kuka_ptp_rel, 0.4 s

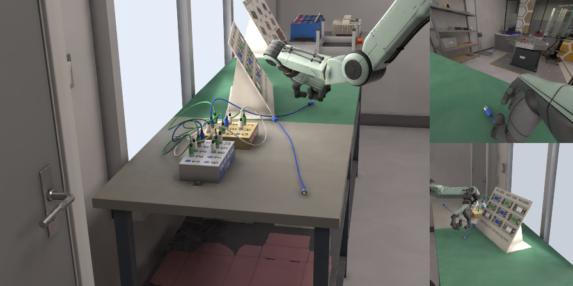R joints 36 31 64 -46 -101 137, 456 -492 40, 9 -48 -87, -98 -18 0, 13, tips 22 34 129, 24 79 130, 8 52 89, -13 49 79. Torso joints 733. Base. Camera 274 1637 673, 23 -91 -35, -97 -23 -4

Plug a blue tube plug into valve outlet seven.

PTP_REL {A1 1.86, A2 5.12, A3 -13.07, A4 0.94, A5 5.60, A6 5.36}
